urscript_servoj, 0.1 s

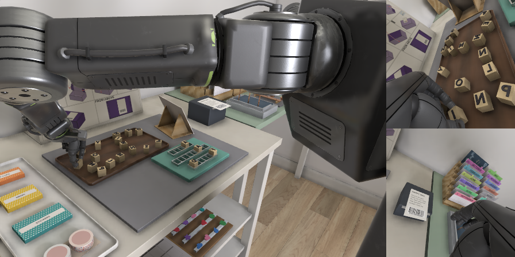R joints 107 43 -107 111 63 -68 76, 552 -134 1050, 0 0 -100, 100 0 0, 81, tips 13 -10 103, 18 89 104, 3 90 105, -11 90 102, -24 88 86. L joints 82 81 -118 85 129 -23 -53, 465 466 838, 1 0 -100, -89 46 0, 8, tips 12 -25 105, 12 -55 106, 5 -36 62, -8 -34 55, -18 -33 50. Torso joints 749. Base. Camera -247 459 1275, 82 -37 -43, -37 -92 9
servoj([1.8621, 0.7429, -1.8678, 1.9304, 1.1056, -1.1855, 1.3211]) # right
rq_move(0) # right
set_thumb([0.013, -0.010, 0.103]) # right
set_index([0.018, 0.089, 0.104]) # right
set_middle([0.003, 0.090, 0.105]) # right
set_ring([-0.011, 0.090, 0.102]) # right
set_little([-0.024, 0.088, 0.086]) # right
servoj([1.4283, 1.4056, -2.0549, 1.4832, 2.2454, -0.4082, -0.9331]) # left
rq_move(229) # left
set_thumb([0.012, -0.025, 0.105]) # left
set_index([0.012, -0.055, 0.106]) # left
set_middle([0.005, -0.036, 0.062]) # left
set_ring([-0.008, -0.034, 0.055]) # left
set_little([-0.018, -0.033, 0.050]) # left
set_torso([0.749])
set_base([0.000, 0.000, 0.0000])

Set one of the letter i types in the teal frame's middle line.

servoj([1.4439, 1.4149, -2.0556, 1.4921, 2.2230, -0.4199, -0.9122]) # left
rq_move(255) # left
set_thumb([0.013, -0.035, 0.102]) # left
set_index([0.014, -0.044, 0.102]) # left
set_middle([0.005, -0.036, 0.060]) # left
set_ring([-0.008, -0.034, 0.053]) # left
set_little([-0.018, -0.033, 0.048]) # left
set_base([0.000, 0.000, 0.0001])
